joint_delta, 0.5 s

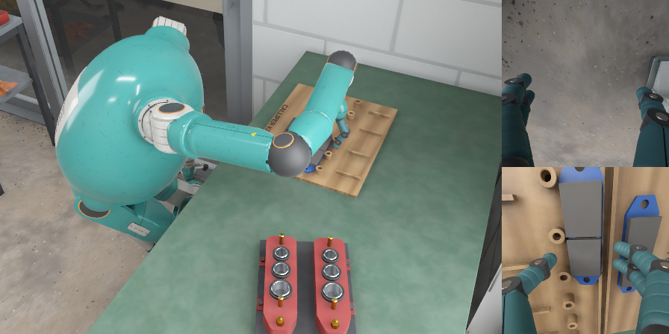R joints 122 72 -69 105 112 -98 -85, 482 -172 899, -11 7 -99, -85 52 13, 72, tips 0 -45 146, 12 44 147, -12 44 146. L joints 11 37 -45 66 -164 26 -46, 85 353 217, 0 0 -100, 0 -100 0, 126, tips 0 75 145, 12 -74 147, -12 -74 147. Torso joints 310. Base. Camera 191 -1252 1812, 7 73 -68, 100 -10 0

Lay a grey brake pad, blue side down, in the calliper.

R471496501482520513480501t500500500i500500500m500500500
